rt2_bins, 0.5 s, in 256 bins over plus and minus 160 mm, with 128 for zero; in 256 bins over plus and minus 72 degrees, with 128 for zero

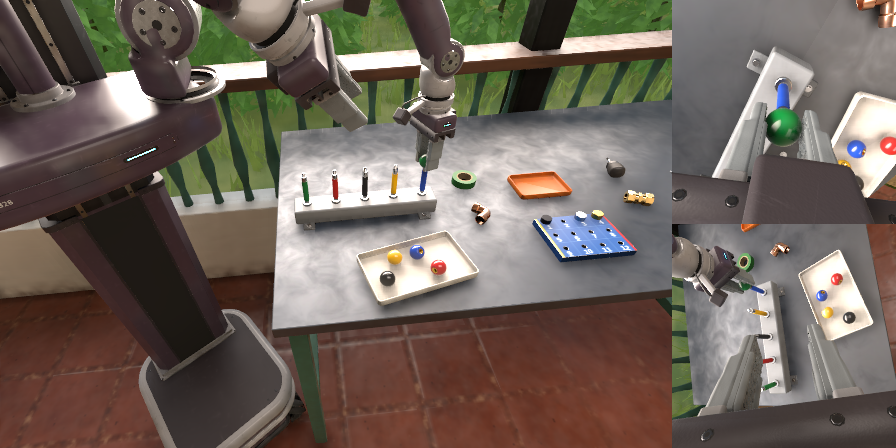R 344 309 381, 5 63 -77, 77 -52 -38, 41. L 276 597 136, 1 0 -100, 95 -31 1, 31. Camera 682 7 588, -58 45 -68, 65 76 -4

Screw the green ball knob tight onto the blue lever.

0 128 128 128 128 128 128 143 128 128 128 128 128 128 115
